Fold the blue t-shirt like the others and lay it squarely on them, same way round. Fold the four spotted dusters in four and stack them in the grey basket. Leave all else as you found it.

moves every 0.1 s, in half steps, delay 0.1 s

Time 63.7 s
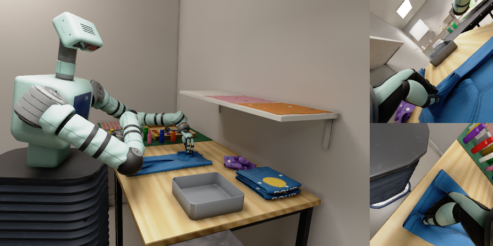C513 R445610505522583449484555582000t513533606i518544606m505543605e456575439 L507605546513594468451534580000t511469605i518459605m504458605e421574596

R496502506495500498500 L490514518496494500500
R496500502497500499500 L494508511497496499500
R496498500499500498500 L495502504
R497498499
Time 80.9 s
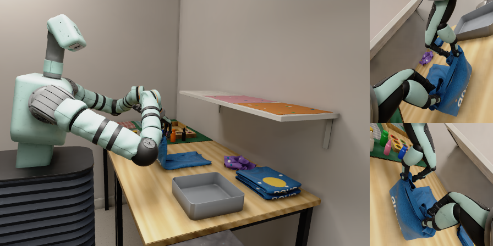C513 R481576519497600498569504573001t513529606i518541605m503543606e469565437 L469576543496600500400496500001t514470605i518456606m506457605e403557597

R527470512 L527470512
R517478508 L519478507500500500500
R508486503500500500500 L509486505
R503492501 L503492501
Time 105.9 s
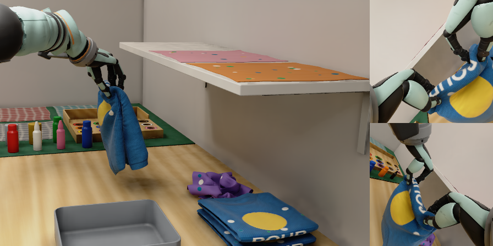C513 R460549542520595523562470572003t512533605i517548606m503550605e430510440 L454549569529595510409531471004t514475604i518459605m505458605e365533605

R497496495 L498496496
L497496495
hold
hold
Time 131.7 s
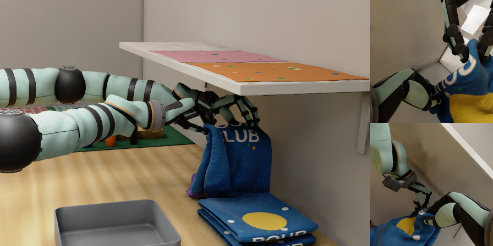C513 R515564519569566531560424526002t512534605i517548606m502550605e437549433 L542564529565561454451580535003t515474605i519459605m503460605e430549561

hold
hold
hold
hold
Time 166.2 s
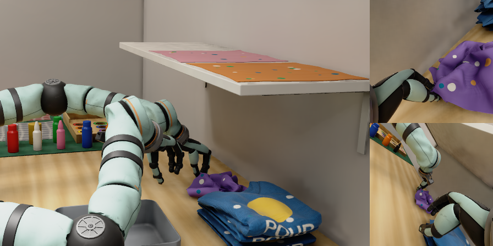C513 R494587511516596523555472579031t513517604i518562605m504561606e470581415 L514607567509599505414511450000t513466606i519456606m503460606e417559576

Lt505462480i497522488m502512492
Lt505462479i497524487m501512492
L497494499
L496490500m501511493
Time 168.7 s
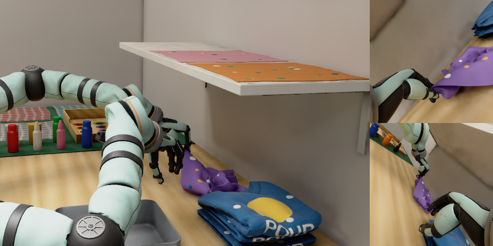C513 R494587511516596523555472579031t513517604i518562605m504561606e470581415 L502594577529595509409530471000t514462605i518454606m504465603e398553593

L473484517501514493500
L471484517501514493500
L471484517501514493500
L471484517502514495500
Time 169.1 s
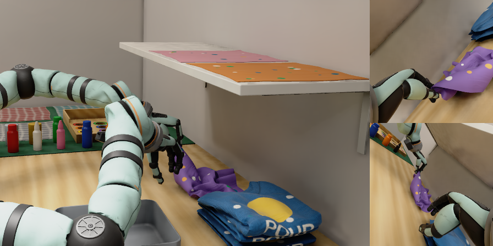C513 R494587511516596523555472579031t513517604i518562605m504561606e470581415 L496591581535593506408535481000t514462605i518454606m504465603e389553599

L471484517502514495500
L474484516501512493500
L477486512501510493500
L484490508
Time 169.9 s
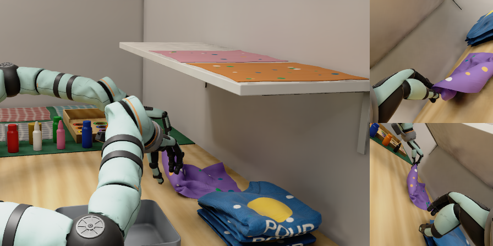C513 R494587511516596523555473579031t513517604i518562605m504561606e470581415 L490588585541591503409541492000t514462605i518454606m504466603e379553603

hold
hold
hold
hold
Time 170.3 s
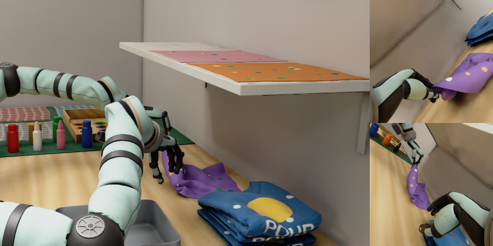C513 R494587511516596523555472579031t513517604i518562605m504561606e470581415 L490588585541591503409541492000t514462605i518454606m504466603e379553603

L500498496
hold
hold
hold
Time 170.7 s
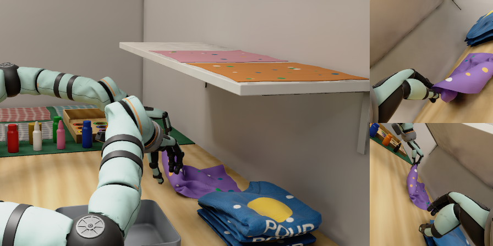C513 R494587511516596523555473579031t513517604i518562605m504561606e470581415 L490588585541591503409541492000t514462605i518454606m504466603e379553603

hold
hold
R502496504
R505496509
R508498520500502500500 L497496499501500502500
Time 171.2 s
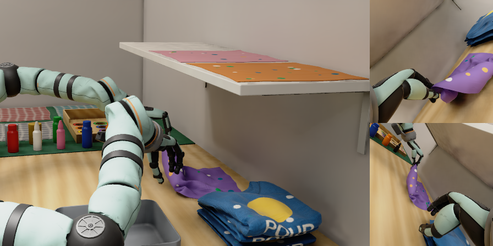C513 R495587513516596522555473579031t513517604i518562605m504561606e470581417 L490588585541591503409541492000t514462605i518454606m504466603e379553603

R513498529500504500500
R518498536500506500500 L496498497499500503500
R523500540500508500500
R522502543500508500500 L494498497499500503500
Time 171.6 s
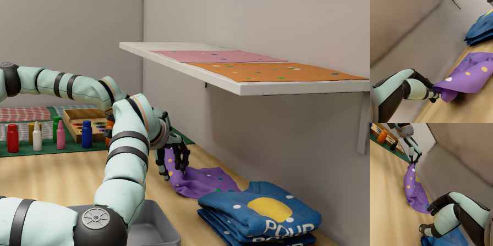C513 R498587519516596521558473577031t513517604i518562605m504561606e470580425 L490588585539592503408539492000t514462605i518454606m504466603e379552602

R523502540501506497500 L492500497500500504500
R523504540501506497500 L492502497
R523508540500508500500 L489502497499500503500
R523510540500508500500 L487502498500500504500
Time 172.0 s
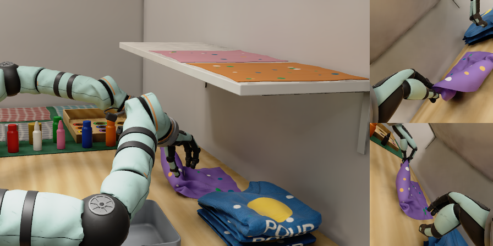C513 R504589529517596520562474574031t513517604i518562605m504561606e470579436 L488589585537593503407537492000t514462605i518454606m504466603e378552603

R524512537502508499500 L487504496500500504500
R525514535502510499500 L484506495500500504500
R525518535499510498500 L480508497500500504500e496496500
R524522533499510498500 L478512496500500504500
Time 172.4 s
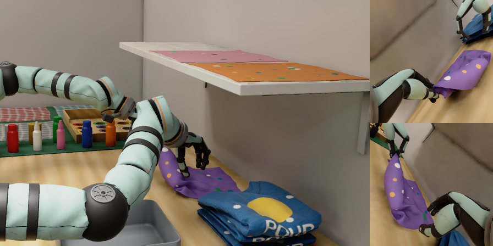C513 R510593538518597519567474570031t513517604i518562605m504561606e467579446 L485591585534594503406534492000t514462605i518454606m504466603e377552603

R523526526502512499500 L475514495498500505500
R519534519502512499500 L470520495499500507500
R516538514500508500500 L467522492500500509500
R513536507500506500500 L467522492500500509500
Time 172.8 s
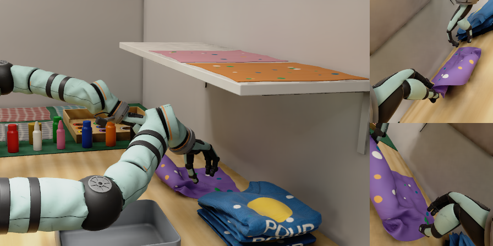C513 R515600544519597517572474564031t513517604i518562605m504561606e464580453 L479596584530595503405530492000t514462605i518454606m504466603e373552604

R508530503 L469520493499500507500
R504520498 L478512496498500505500
R501510497502502499500 L487506496500500504500
L494502497
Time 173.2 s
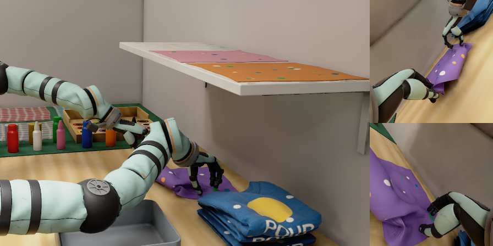C513 R517606545520597517574474562031t513517604i518562605m504561606e463582454 L474600584525597502404525491000t514462605i518454606m504466603e370552605

R498500496
hold
hold
R494500497 L495496496
R490500494 L490496494500502500500
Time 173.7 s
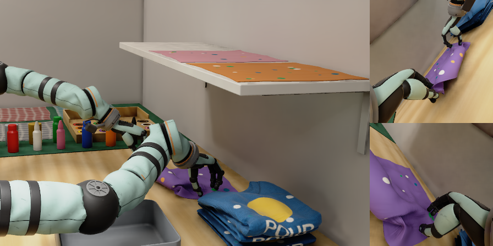C513 R517606545520597517574474562031t513518604i518562605m504561606e463583454 L473601583524597502403524491000t514462605i518454606m504466603e370552605

R482498491t500498501 L482498491
R473498487 L474498489499502503500
R467498483t500496501 L467498488500502504500
R462498484t500495501 L463498485499504503500
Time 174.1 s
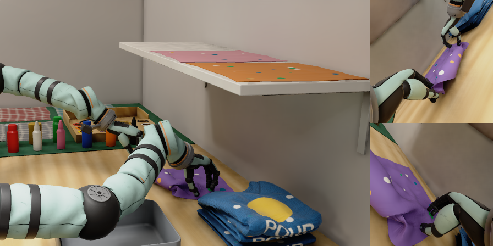C513 R513607543520597517574474562029t512520604i518562605m504561606e464585450 L469601582523597502403523493000t514462605i518454606m504466603e366552605

R462498484 L463500485499504503500
R460500484t501495501 L463500485500504504500
R460500484e507508483 L463500485
R463502481t501497500 L465502484501504502500
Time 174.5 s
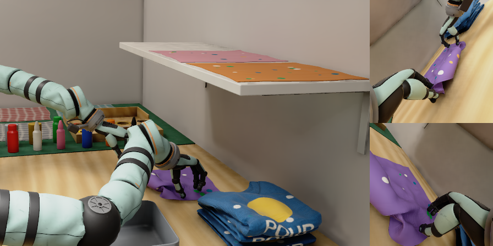C513 R504606541520596517574473562032t512517605i518562605m504561606e466588446 L460601579521598501402521495000t514462605i518454606m504466603e360551606

R466502482 L467500483500504504500
R464502483 L467500483500504504500
R463502481 L468500481
R510500497500500500500 L510496497500500500500
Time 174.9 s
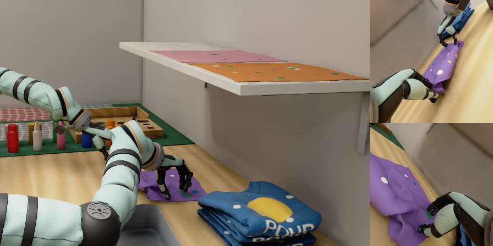C513 R497606538521596517574473562034t513515605i518562605m504561606e466589443 L452603577520598500402520498000t514462605i518454606m504466603e354551606

Rt499501500 L525494505500498500500
R512500501500500500500
Rt499501499
Rt499501499
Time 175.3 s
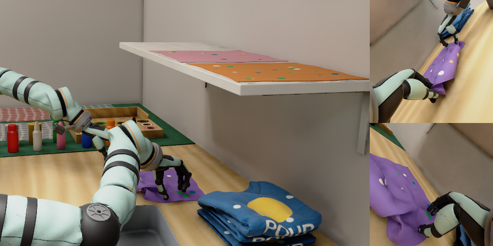C513 R498606538520596517574473562033t513516605i518562605m504561606e466589444 L454602577520598500402520497000t514462605i518454606m504466603e356551606

hold
Rt500501500e503490501
hold
Re504482498
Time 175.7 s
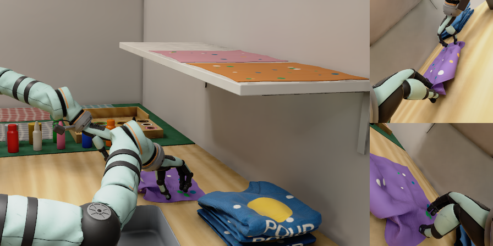C513 R499606538520596517574474562032t513517604i518562605m504561606e467588443 L454603577520598500402520497000t514462605i518454606m504466603e356552606

hold
hold
hold
hold
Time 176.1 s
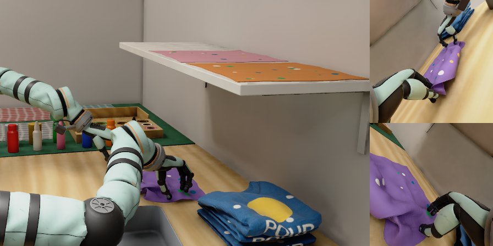C513 R499606538520596517574474562031t513517604i518562605m504561606e467586443 L454602577520598500402520497000t514462605i518454606m504466603e355551606

R498496496
Re502490499
R497496499e509460495
R497498499e510436493
Re508428494
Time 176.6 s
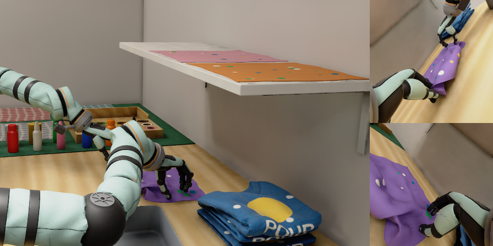C513 R498606538521596517574473562031t513517604i518562605m504561606e469578442 L454602577520598500402520497000t514462605i518454606m504466603e355551606

Re504426498
Re497428504
Re491430509
Re490444512
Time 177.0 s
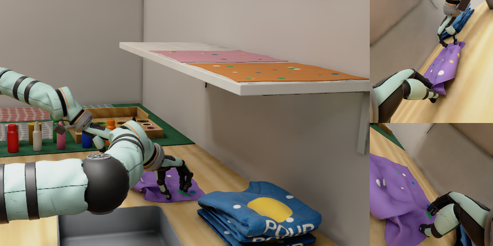C513 R499606538521596517574473562031t513517604i518562605m504561606e468561441 L454602577520598500402520497000t514462605i518454606m504466603e355551606

hold
hold
R501496497
hold
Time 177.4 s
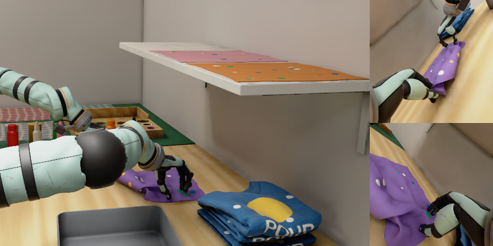C513 R499606538520596517574474562031t513517604i518562605m504561606e468557442 L454602577520598500402520497000t514462605i518454606m504466603e355551606

hold
R496496497i500499500m500499500 Lt504466482i497524488m501506496
R496494497t500506499i500495499m500497499 Lt502480490i498513493m500496500
R499492498t500502500i500498500m500498500 Lt499503499i499497498m499481504
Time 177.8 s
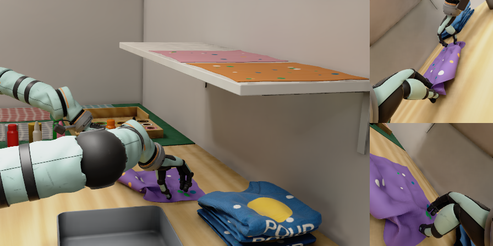C513 R498606538520596517574474562029t513518604i518560605m504560605e468557442 L454602577520598500402520497000t514461605i518454606m504466603e355551606

R499492498t500506499i500496499m500498499 L498496496t499517500i500486500m499478504
R499492498t500499500i500501500m500500501 Lt499520500i500488499m499476503
R498492496m500501500 Lt499519499m500487499
R498492496m500501500 L499496498t500509500i500497500m501495499
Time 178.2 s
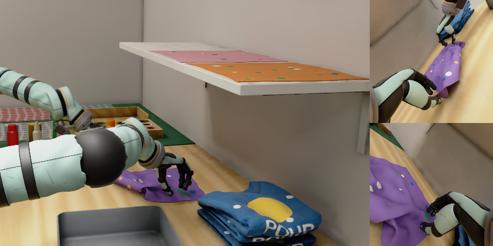C513 R499605538520596517574473562026t513521604i518559605m504559605e468556442 L454602577520598500402520497025t513478604i518441605m503441606e355551606

R499492498t500499501 L499494498t500503500
R501492497 L499488498i500501500m500501500
R501490497498502501500 L500482500
R501482497497506504500 L501470502501498502500
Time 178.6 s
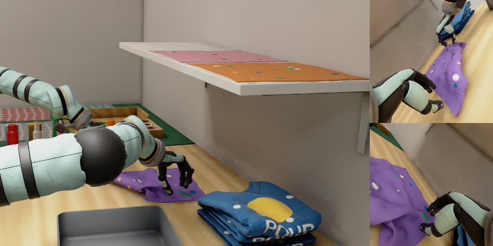C513 R499603538520597516574474562027t513520605i518559605m504560605e467556442 L454600577520598500402520497028t513481604i518441606m503441605e355551606

R502476499498508505500 L505460504502494504500
R509476500497510506500 L518462509502490504500
R513480500495512507500 L532472515499488503500
R515484499496512505500 L545484517498488501500
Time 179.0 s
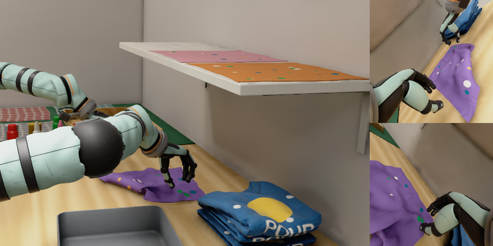C513 R501599538516598511581480555027t513520605i518559605m504560605e466553445 L460593581517599502402517490028t513481604i518441605m503441605e359550606

R515490499497508504500 L553492515500490500500
R513494500497506504500 L556496512502490499500
R513494500499508503500 L555498510502490499500
R513494500498508501500e492500520 L555496510502492499500
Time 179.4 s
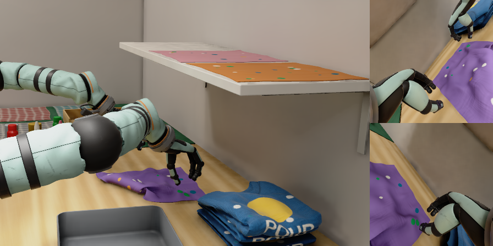C513 R504598539514599509584483552027t513520605i518559605m504560605e465553448 L471593583516599503403517483028t513481604i518441605m503441605e371550604

R515496499499506503500 L557496511502492499500
R518496500499508503500 L556500509500490500500e565502482
R519498502497510504500 L556506509499492503500
R519498502497508504500 L555510510500492504500
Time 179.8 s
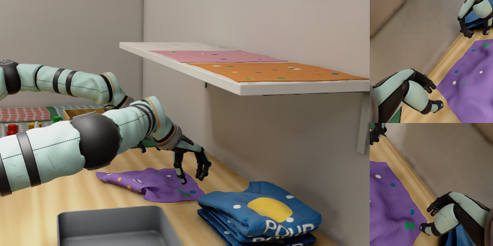C513 R509598539512599507588486546027t513520605i518559605m504560605e463553452 L484594586514599503404515477028t513481604i518441605m503441605e383551601

R518500500499508503500 L552516509500492504500
R515502499499508503500 L546516506500494504500
R513500500499506503500 L539514505499494503500
R511498499498504501500 L526510502501496502500
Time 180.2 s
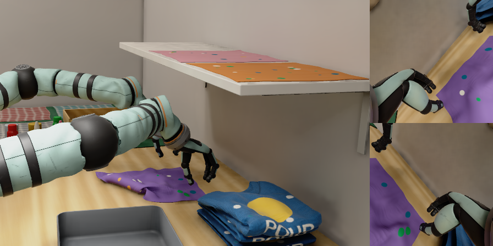C513 R513599540510599505590489542027t513520605i518559605m504560605e462555456 L494598588510599503405511472028t513481604i518441605m503441605e394554596

R505500497500504500500 L515506499
L506500499
R498496496
L498496496500498500500
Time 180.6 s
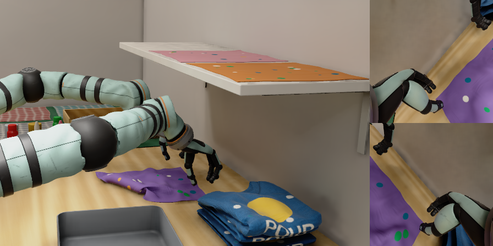C513 R514599540510599505591489540027t513520605i518559605m504560605e462555458 L497599588510599503405510472028t513481604i518441605m503441605e396554595

hold
hold
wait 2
R497496495
hold
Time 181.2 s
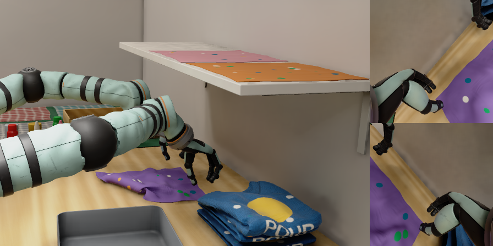C513 R514599540510599505591489540027t513520605i518559605m504560605e462555457 L497599588510599503405510471028t513481604i518441605m503441605e396554595

hold
hold
R498500496498500501500 L500500500
R500504496 L503502501
R501508497499500503500 L507508501499500503500
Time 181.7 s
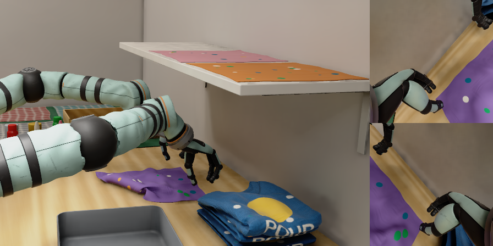C513 R514600540509600504591490540027t513520605i518559605m504560605e462556458 L497600589510599503405510471028t513481604i518441605m503441605e397555594

R504514498498500505500 L512512501498500505500
R504518500498500505500 L512516501498500505500
R502518499498500505500 L508518503498500505500
R501520497 L505520502498500505500
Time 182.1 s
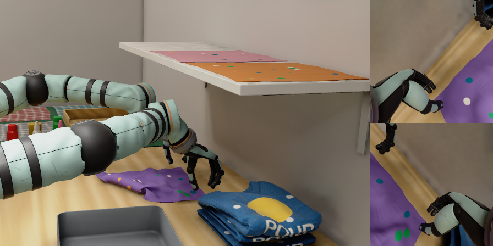C513 R515604540505600502591495540027t513520605i518559605m504560605e461559460 L500604589505600502405505471028t513481604i518441605m503441605e401557592

R499520498499500503500 L502520499
R498514496 L501514497
R498506496 L498506496501500502500
R498502496500500500500 Lt500499500
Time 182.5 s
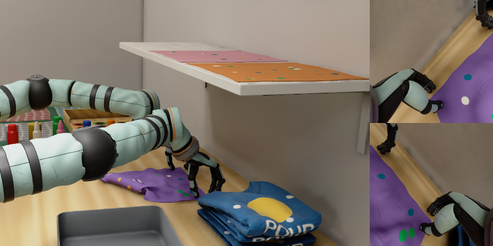C513 R515608540504600502591496540027t513520605i518559605m504560605e460561461 L500607590504600501404504471028t513481604i518441605m503441605e402559592

L499502498500500500500
Rt500499500
hold
R498500496t500503500i500498500m500498500 Lt501498500i500503500m500503500
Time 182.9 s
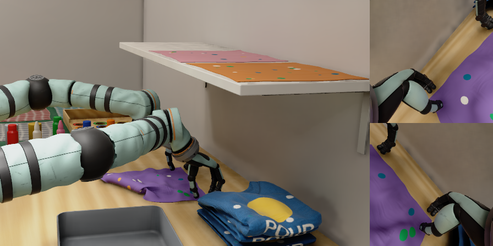C513 R515608540503600502591496540027t513520604i518559605m504560605e460561462 L500608589503600501404503471027t512480604i518441605m503441605e402559591

R495500496t500505500i500496500m500495500 L496502497t501496500i500505500m500505500
R495500496 L495502498i500505500m500505500
R495500494t500505500i500496500m500495500 L495502498t501496500i500506500m500505500
R493500495t500504500i500496500m500495500 L494502497t500496500i500506500m500505500
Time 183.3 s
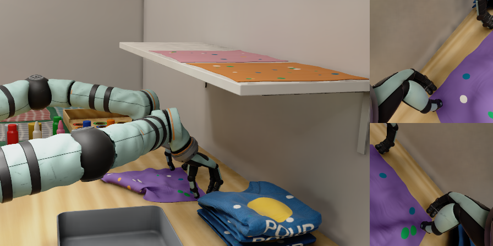C513 R514608540503600502591496540016t513525604i518555605m504554605e461561461 L499608589503600501404503471017t513477604i518448606m503447605e402559592

Rt500504500i500496500m500495500 L494502497t500496500i500506500m500505500
R495500496t500504500i500496500m500495500 L494502497t500496500i500506500m500505500
R493500495t500505500i500496500m500495500 L494502497t501496500i500506500m500505500
R493500495t500505500i500496500m500495500 L494502497i500506500m500505500
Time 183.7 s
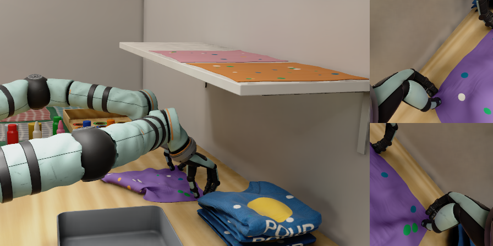C513 R513608539503600502591496540007t513529605i518550605m504549605e461561460 L498608589503600501404503471008t512473604i518453606m503452605e401559593

R493500495t500504500i500496500m500495500 L492502497t501496500i500507499m500505500
R495500494t500505500i500496500m500495500 Lt501496500i500507498m500506500
Rt500505500i500495500m500495500 Lm500506499
R498500496t500505500i500495500m500494499 L496502497t500496500m500506499
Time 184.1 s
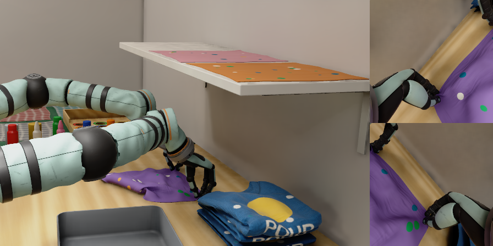C513 R513608539503600502591496540000t513534605i518546605m504544606e462560459 L498608589503600501404504471000t513470604i519458606m503458606e400558593

Rt500506499i500495499m500497499 Lt500496499m501502499
Rt500507499i500494499m500499499 Lt501488496i498510496m501505497
Lt502481492i497515493m501508495
Lt502479491i497516492
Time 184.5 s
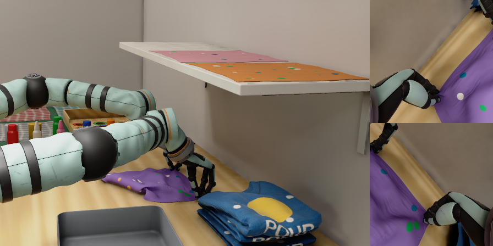C513 R513608539503600502591496540000t513535606i518543606m503544606e462560459 L497608589503600501404504471000t513470604i519458606m503459606e400558593

Rt500511496i499493497m500494498
Rt502519493i498488495m501492497
Rt503524490i497485493m501491496
hold
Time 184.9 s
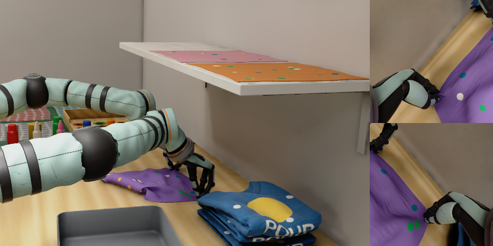C513 R513608539503600502591496540000t512540604i520542605m504539605e462560459 L497608589503600501404504471000t513469604i519458605m502459605e400558593

hold
Rt503521490i496485493m500493496
hold
R497494499
